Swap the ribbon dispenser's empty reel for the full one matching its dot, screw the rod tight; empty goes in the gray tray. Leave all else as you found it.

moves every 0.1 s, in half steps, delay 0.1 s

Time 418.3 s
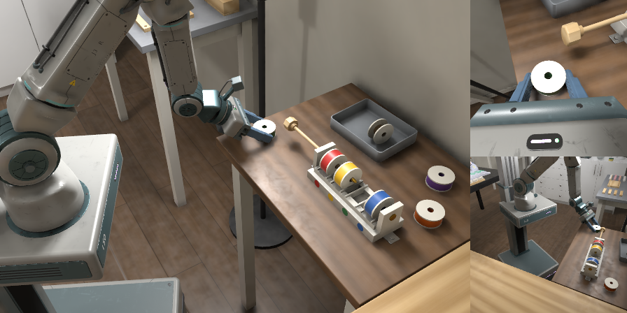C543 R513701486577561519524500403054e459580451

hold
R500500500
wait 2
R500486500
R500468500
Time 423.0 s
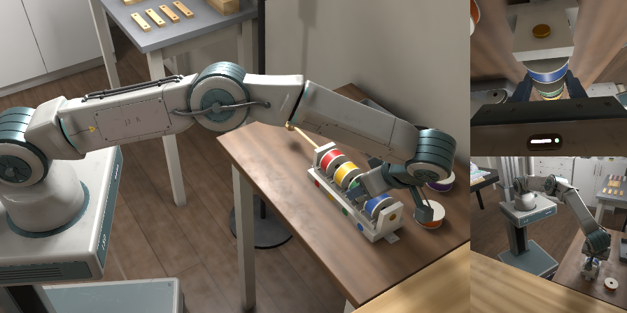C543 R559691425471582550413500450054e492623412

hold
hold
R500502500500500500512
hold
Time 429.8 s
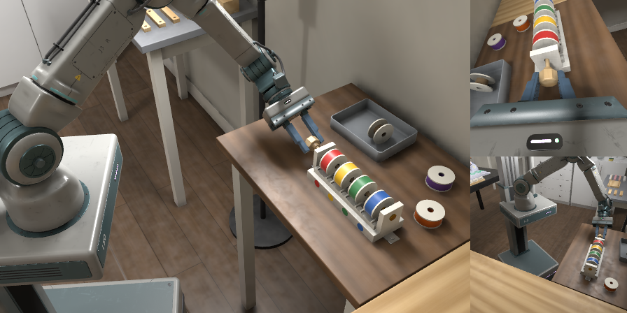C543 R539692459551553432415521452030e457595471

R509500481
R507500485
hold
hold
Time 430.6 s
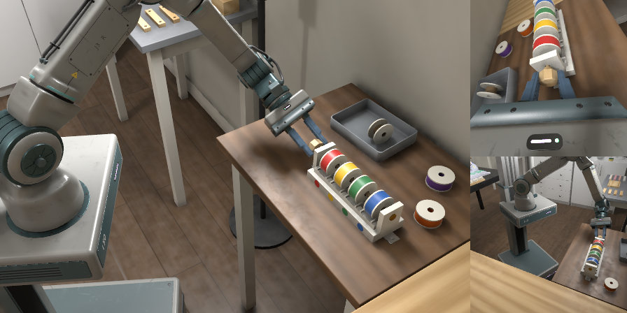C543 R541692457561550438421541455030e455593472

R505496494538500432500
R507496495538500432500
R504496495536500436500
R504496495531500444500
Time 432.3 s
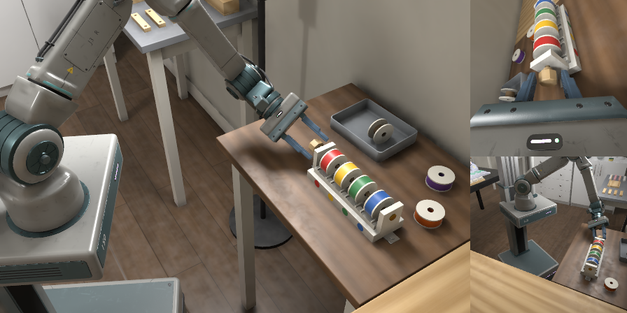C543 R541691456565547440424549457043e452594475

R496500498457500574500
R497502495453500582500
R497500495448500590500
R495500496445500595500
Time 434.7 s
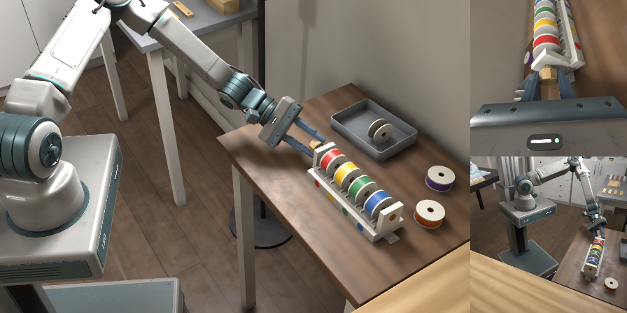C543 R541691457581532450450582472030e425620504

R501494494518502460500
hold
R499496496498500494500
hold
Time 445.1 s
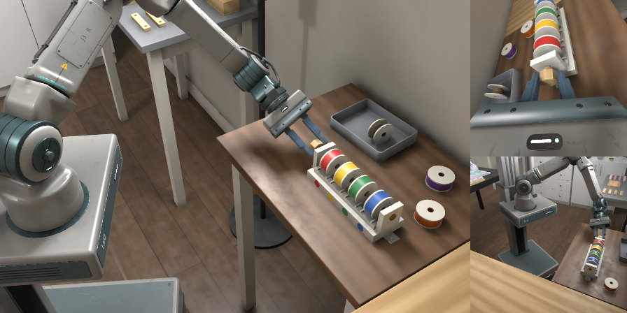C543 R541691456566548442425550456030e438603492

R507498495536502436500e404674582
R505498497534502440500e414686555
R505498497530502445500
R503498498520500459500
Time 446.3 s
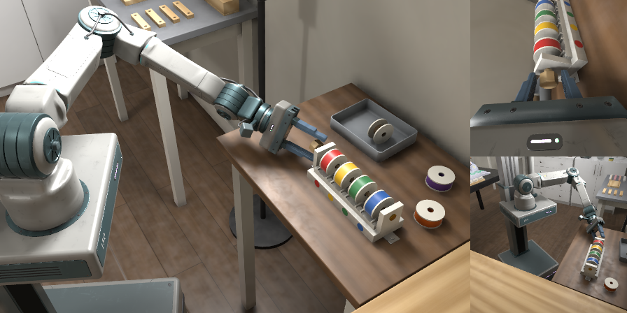C543 R542691455582528450456587476043e417637509

R498500501461498569500
R497500500457500574500
R499498498453500582500
R498498497450500589500
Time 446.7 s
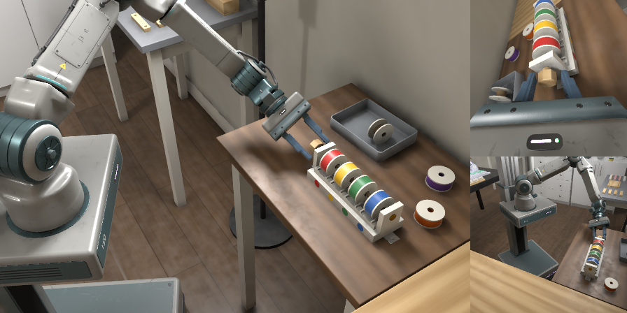C543 R541692456562549439422543455043e440603490

R495500496448502593500
R495502496445502595500
R495502496442500599500
R493500497445500595500
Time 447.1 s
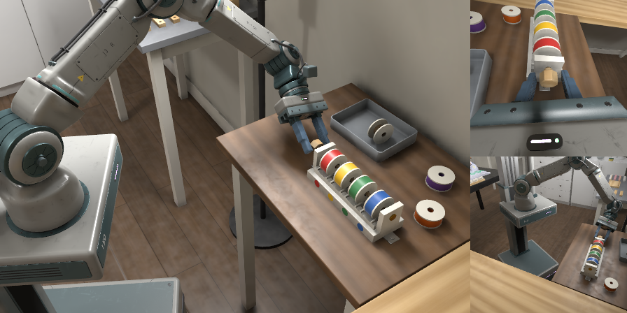C543 R540691456522549416422457455043e464613477

R493498497449500587500
R496498498462500564460
R497500500480500531460
R499500498499500496469
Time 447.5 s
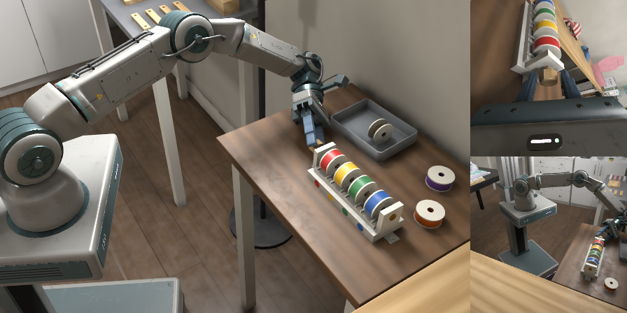C543 R539691455500527404459412476030e471631476

R500500500517500469500
R502502499530500445500e470424509
R504502499540500425500
R504502499548500412500
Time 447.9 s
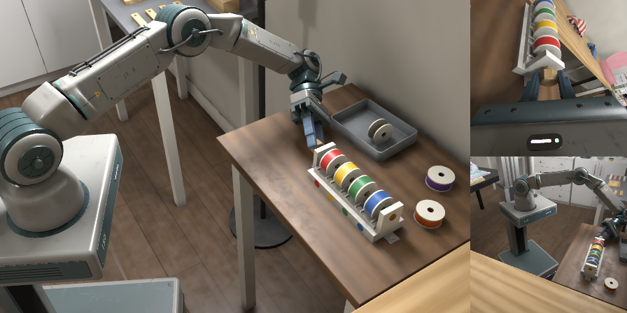C543 R539691455510540409437432463030e465616478

R504502499552500410500
R506500498552500410500
R507500500552502410500e417460541
R506500498550502414500
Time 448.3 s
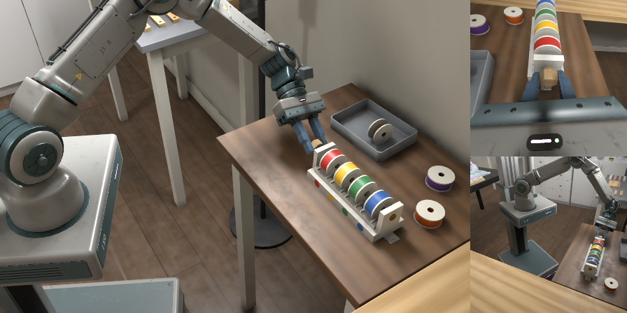C543 R540692456544554428414502449030e449600482

R505500497547502418500
R505500497544502423500e396594602
R504500495541502430500
R505498497539502434500e399676586
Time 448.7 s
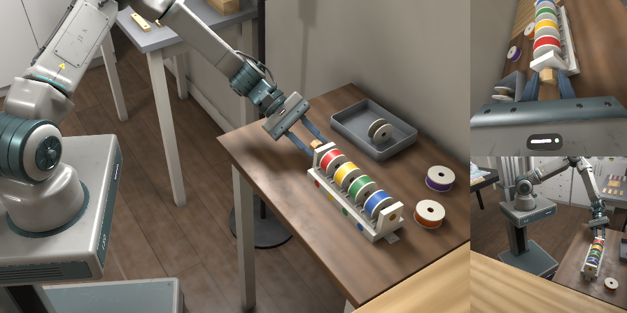C543 R541691456570544444431559459030e433609497

R504498495536502436500
R502498496530502442500
R503498498522500455500
R502498499510500476500
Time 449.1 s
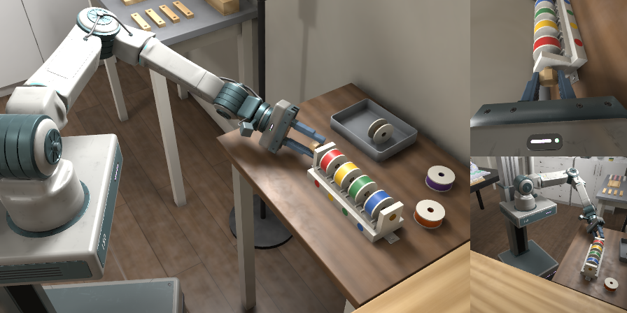C543 R542691456585523453465592481030e413647510

hold
hold
R502500496
R502502496491502511513
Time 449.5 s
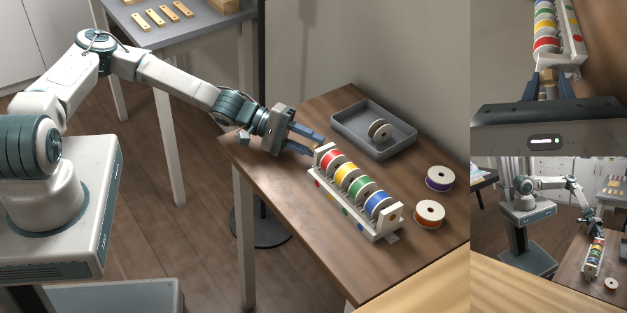C543 R542691456587517454474596487030e410656510

R499504496475502537500
R499506496464500560500e574322477
R500506500461500569500e591308448
R497506500457500571500
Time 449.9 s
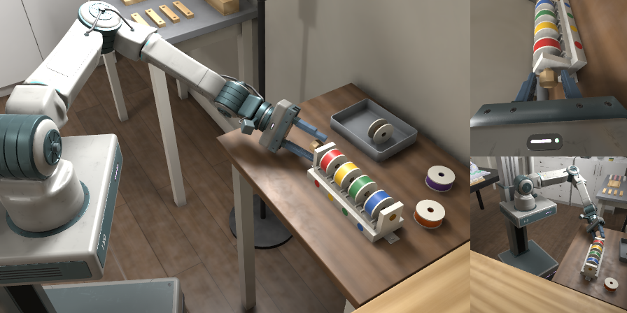C543 R542691456581530450452584473043e419634508

R497504500457500574500
R499500498455500578500
R496498498452500585500e601454414
R496500498448500590500
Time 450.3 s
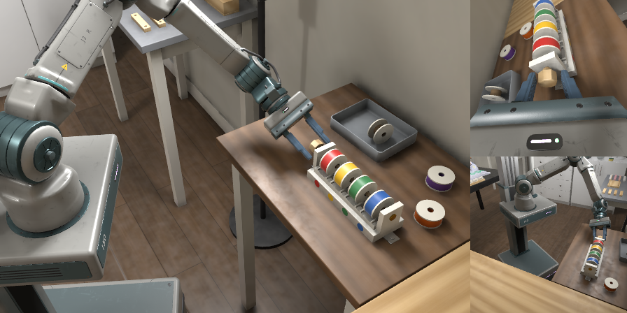C543 R541692456558550436419534453043e442602488

R494500499446500594500
R495500496444502598500
R494498495444502598500
R493500497447502591500
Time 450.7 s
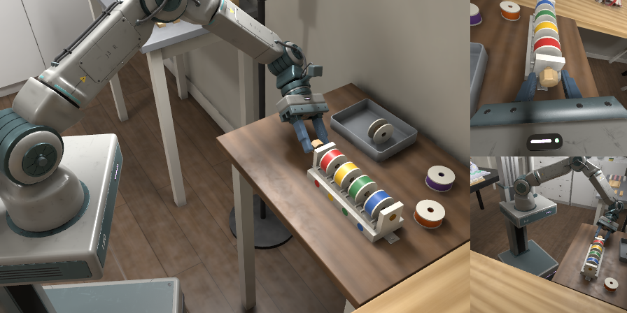C543 R540691456522549416422457455043e461610478

R494498499453500579460
R496498498470500548460
R499498498489500512466
R500500497509500481500
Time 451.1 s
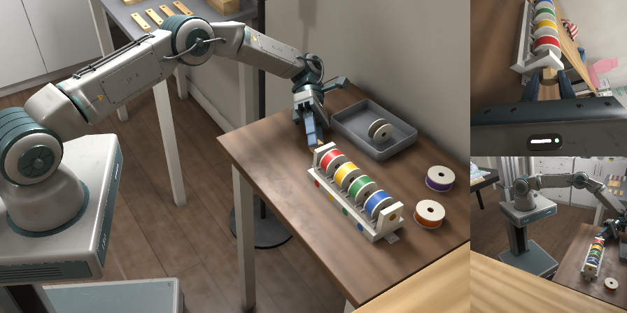C543 R539691455500526404459412476030e471631477

R500502497523500457500
R503502498536498433500
R505502497546498419500e445394512
R506502498551500413500
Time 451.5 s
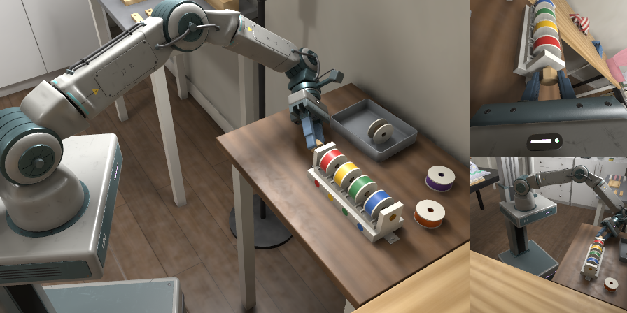C543 R539691456510540409437432463030e467619478

R506502498552500410500
R508502497552502410500
R508500497552502410500
R507500495550502414500e405524577
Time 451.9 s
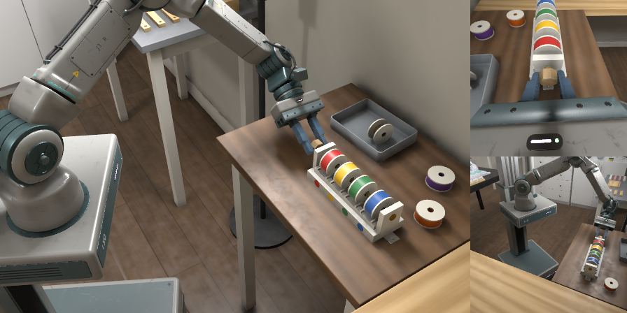C543 R540692456548554431415511449030e446600485

R505500494547502418500e392578600
R505500494545502425500e388636608
R505498494541502430500e395678594
R504498495536504433500e408694564
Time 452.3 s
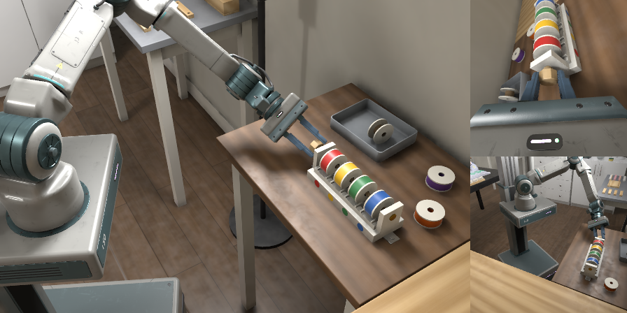C543 R541691456574541447435566462030e428615501

R504496495531502439500
R503496498526500450500
R503498498514500471500
R502500496504500488500
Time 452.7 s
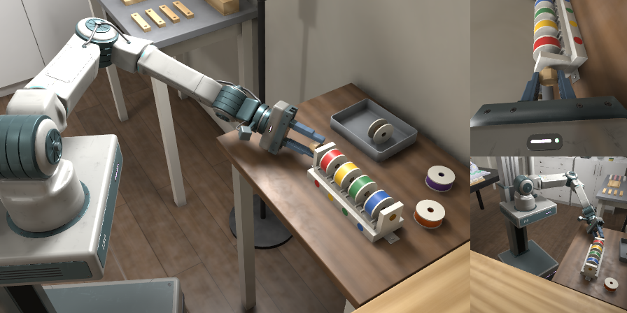C543 R542691456586520454470594484030e411652510

hold
hold
R501504494480502527513
R500506493463502555500e562332491
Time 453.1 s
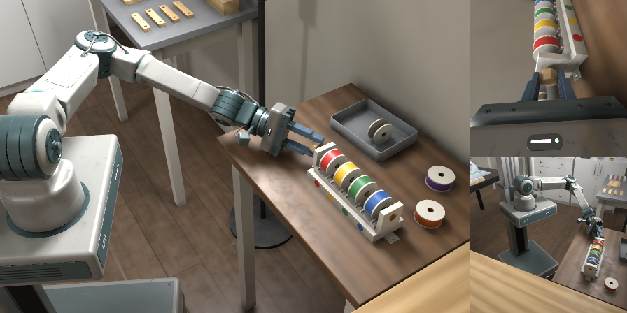C543 R542691456587518454472595485030e412650510

R499506496459500568500e585300465
R500506500459500570500e599310435
R500504503458500573500
R498500501455500578500e616372394
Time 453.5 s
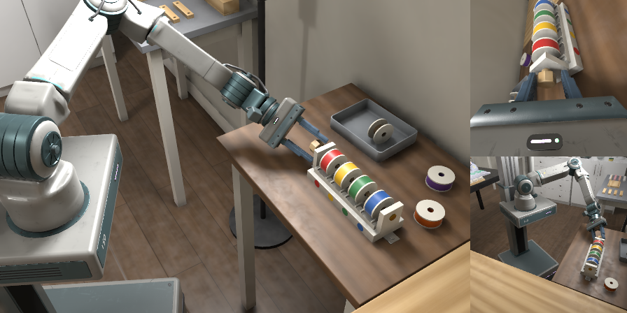C543 R541692455571542444432562461043e433611497

R497496500452500585500
R496498498449500592500
R496500498446500597500
R495502496444500598500
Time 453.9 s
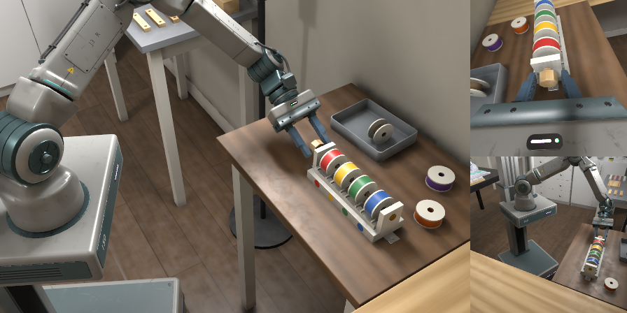C543 R540691456544554428413504450043e450601482

R495500496443502596500
R494498495445502592500
R493500497450500586460
R496500498465500559460
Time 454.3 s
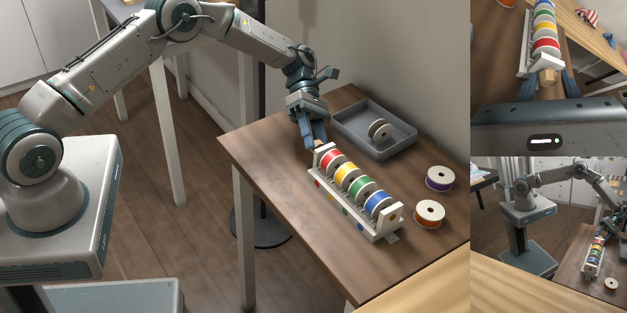C543 R539691455508539408439429464043e467620478

R497500500484500523490
R497500500503500490490
R499502498519500465490
R502504499532498438500e463416514
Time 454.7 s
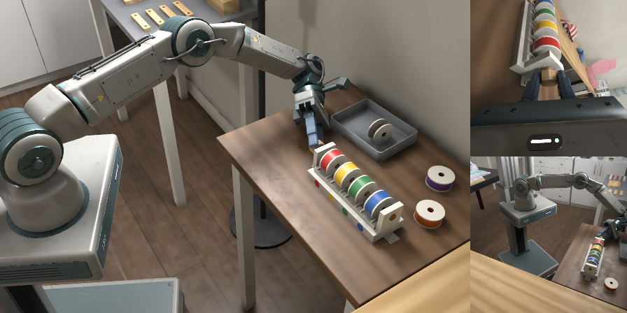C543 R539691455501528404457414474030e470630477

R502504499542498421500
R503504498548500412500
R504502499552502410500
R504502499553500409500e419436530
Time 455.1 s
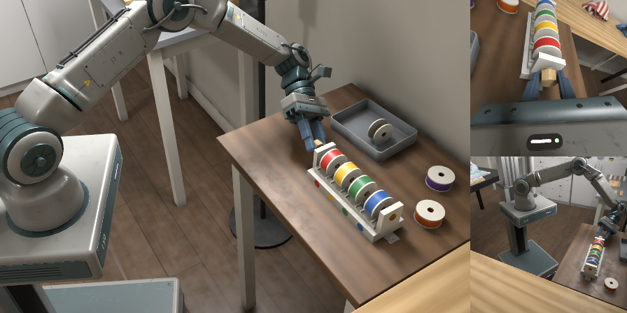C543 R540692455523549416422458454030e460610479

R504502499553500412500
R506502498551502413500
R505502497551502416500e391572599
R504502495547502421500
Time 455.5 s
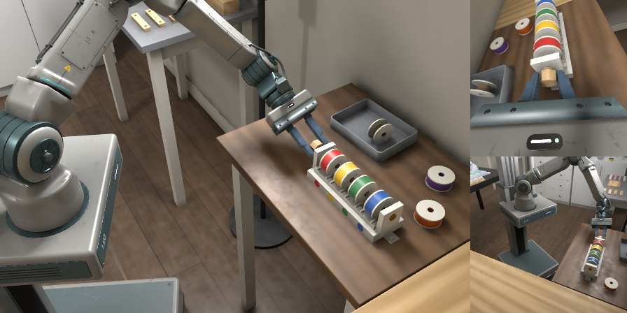C543 R541692456563549439422542454030e435607495

R505500497542502427500
R503498498538502432500e407694565
R503498498535502439500
R502498499529500448500
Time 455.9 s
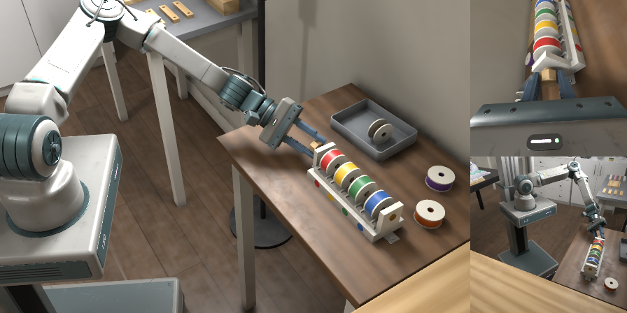C543 R542691456581531451452583472030e418635508

R502498499517500466500
hold
hold
R500504497481502528513e530420501
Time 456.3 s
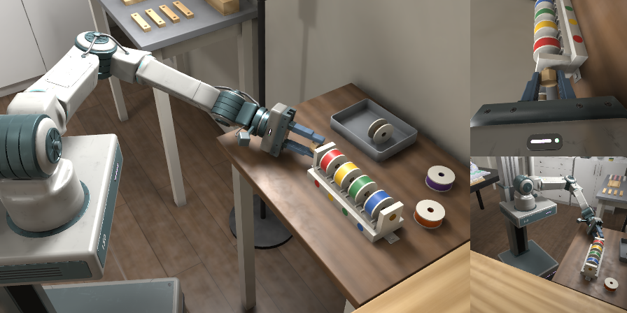C543 R542691456587517454474596486030e410658509

R498506497464502557500e559332493
R498506497457500571500e586294466
R499506498457500574500e603304435
R498504501456500577500
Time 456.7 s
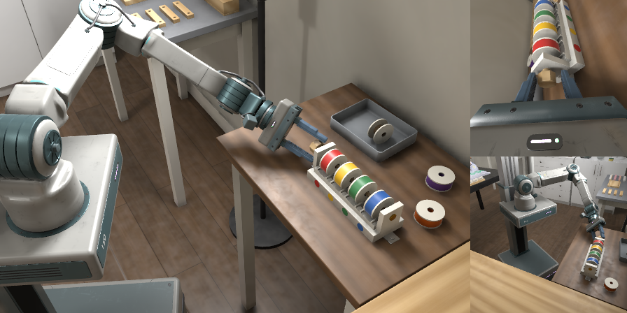C543 R541692455578535448445577468043e420630507

R498500501453500582500
R497496500448500590500e615432402
R498498497446500594500
R495500496444500598500
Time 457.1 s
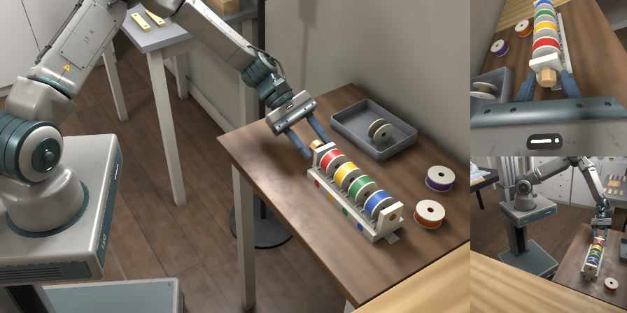C543 R540692455550553432415518451043e445602487

R494500495444502598500
R493500497444502598500
R493500497447502591500
R494500499453500579460
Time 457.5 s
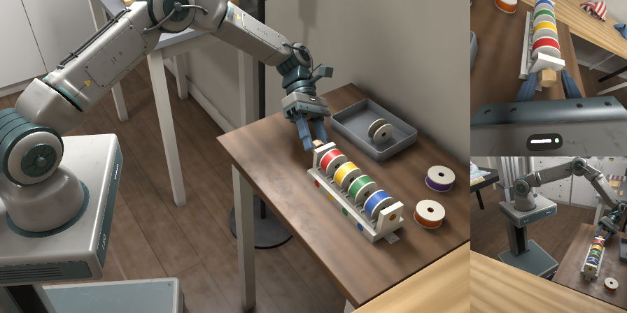C543 R539691455513544411431439460043e464616479

R496500498472500547460
R499500498489500512466
R499500498509500481500
R500502497523500457500
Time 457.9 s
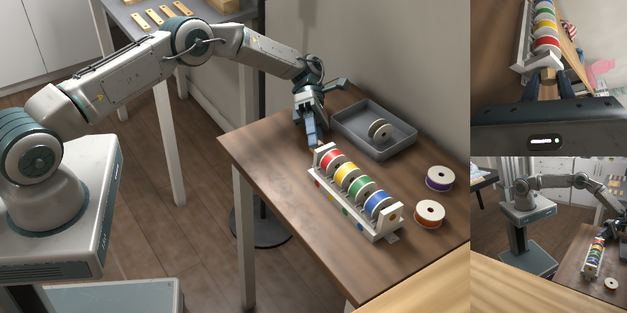C543 R539691455500527404459412476030e470631478

R502504499536500433500
R503504498546500419500e443400516
R503502498551500413500
R504502499552500410500
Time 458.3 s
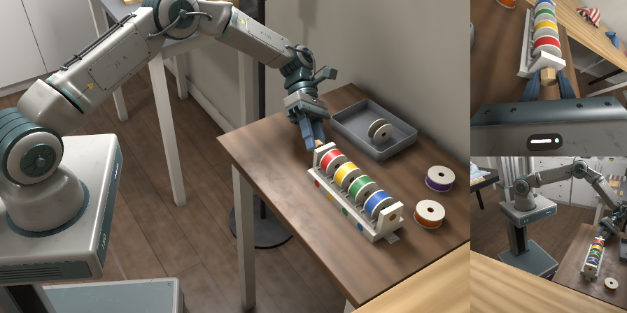C543 R539692455517546413427447457030e462614480

R506500498552502410500
R505500497550502411500
R505502497550502411500e396538585
R504500495551502413500
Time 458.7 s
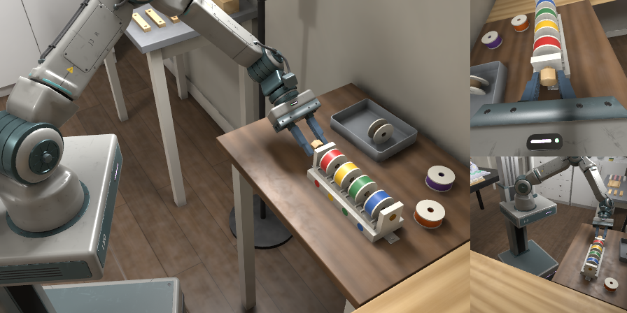C543 R541692456553553434416521450030e444602487

R504498495546502419500
R504498495542504427500e395690581
R502496496536504433500e412696549
R501496494532502441500
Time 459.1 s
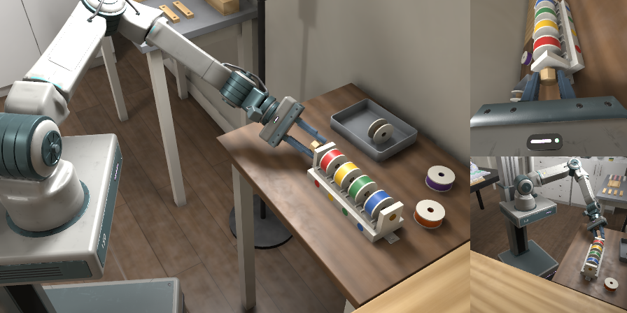C543 R542691456579534450447579470030e420631507

R500498497522500455500
R500500497510500476500
hold
hold
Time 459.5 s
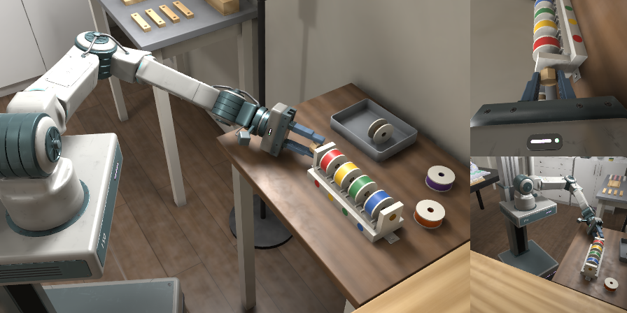C543 R542691456587517454474596486030e410658509

hold
R498502494481502528513
R498504494464502557500e560334495
R499506496456500570500e580302471
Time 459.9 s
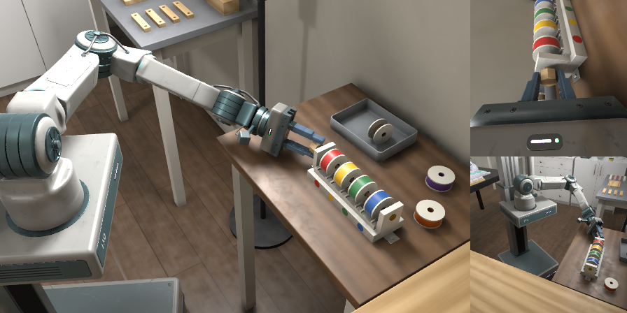C543 R541691455584525451461590479043e415641509

R500506500457498571460e595312441
R500498503471498552460
R498500501489500522490
R498502501504500492490
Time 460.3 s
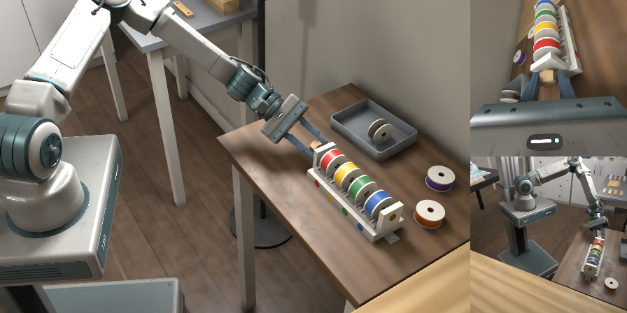C543 R541691455570544444431560460030e429615501

R498502501515500472490
R500502500527500454500
R500500500535500439500e420672549
R500498500535502439500
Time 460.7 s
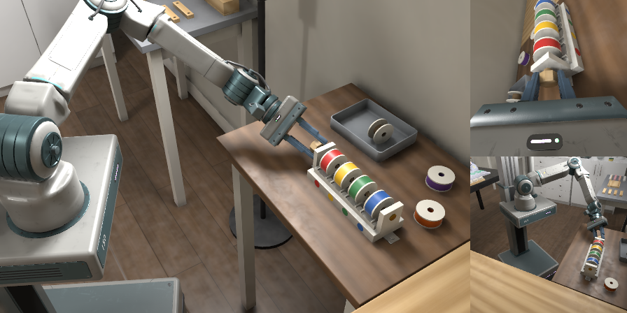C543 R542691455577537448442574466030e422627506

R501498502529500448500
R498498501521498463500
R498498501511500480500
R498500501504500492500
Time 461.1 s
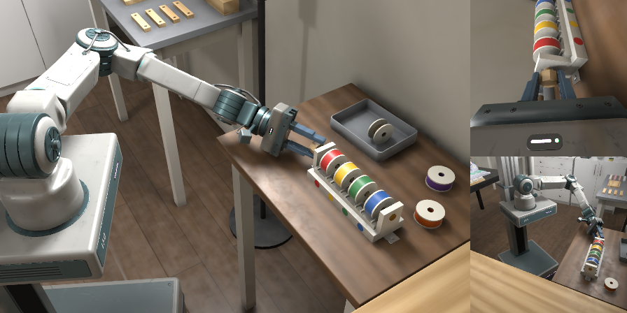C543 R542691455587518454472595484030e410658509

hold
R498500501502500496518
hold
hold
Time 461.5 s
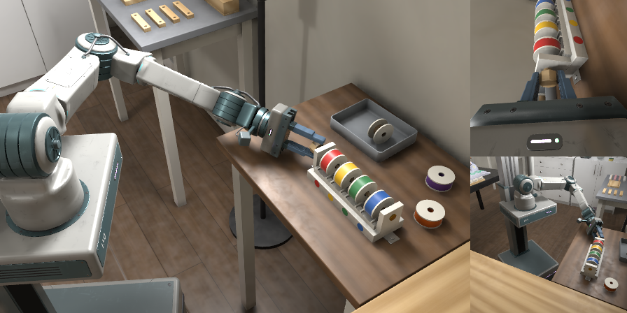C543 R542691455587517453473595485048e410658509

hold
R500500500500498500500
R493498505496500508500
R484492511490500517540
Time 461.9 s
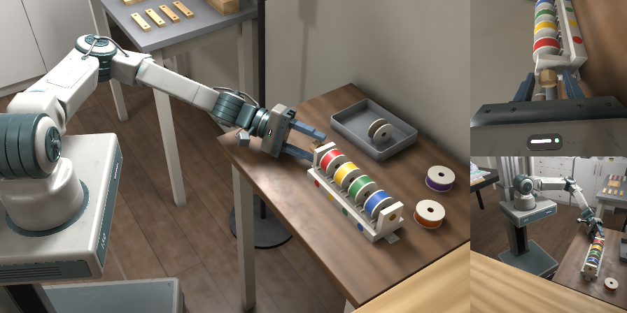C543 R542691455587516454474595485048e409659509

R472484520481500533540
R462476526475500547533e513320491
R465456527478496552500e519296467
R472440522482492551500e526296440
